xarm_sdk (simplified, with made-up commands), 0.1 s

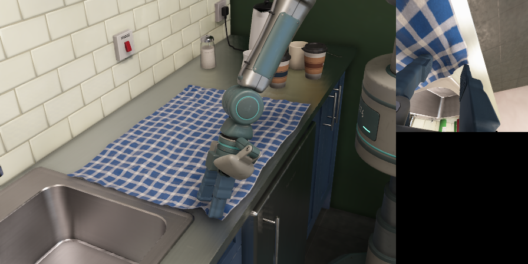R 627 363 932, 28 26 -93, -34 93 16, 60. Camera 649 1140 1564, 1 -88 -48, -100 2 -5
arm.set_servo_cartesian([626.8, 362.9, 931.8, 170.4, 20.2, -163.5])
arm.set_gripper_position(563)

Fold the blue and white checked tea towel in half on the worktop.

arm.set_servo_cartesian([626.8, 363.3, 931.8, 170.1, 20.2, -163.6])
